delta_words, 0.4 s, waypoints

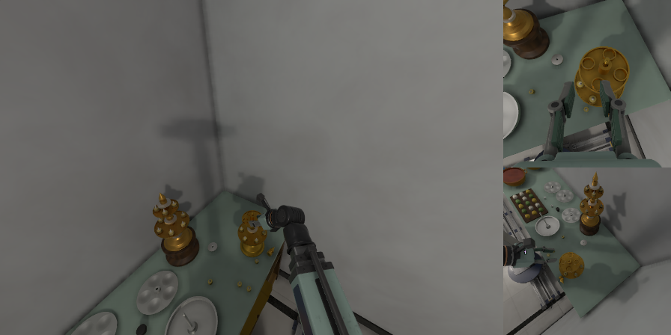R 20 604 485, -47 72 51, 74 0 67, 36. Base. Camera 909, 0 55 83, 100 0 0

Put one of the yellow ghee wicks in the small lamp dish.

R left 44 down 128 near 77 tipnear 19 tipright 17 B500500500
